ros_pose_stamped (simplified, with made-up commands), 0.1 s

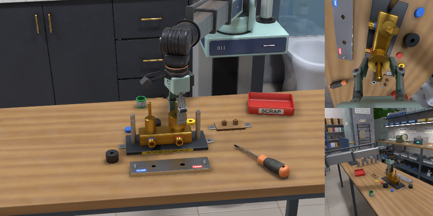R 831 -327 98, 0 0 -100, -96 -27 0, 53. Base. Camera 2130 -461 798, -89 6 -46, 8 100 -2
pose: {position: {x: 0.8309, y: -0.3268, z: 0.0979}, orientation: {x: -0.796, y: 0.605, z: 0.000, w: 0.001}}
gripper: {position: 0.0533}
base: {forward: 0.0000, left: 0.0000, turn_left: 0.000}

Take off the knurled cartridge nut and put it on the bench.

pose: {position: {x: 0.8309, y: -0.3268, z: 0.0999}, orientation: {x: -0.858, y: 0.514, z: 0.000, w: 0.000}}
gripper: {position: 0.0449}
base: {forward: 0.0000, left: 0.0001, turn_left: 0.000}
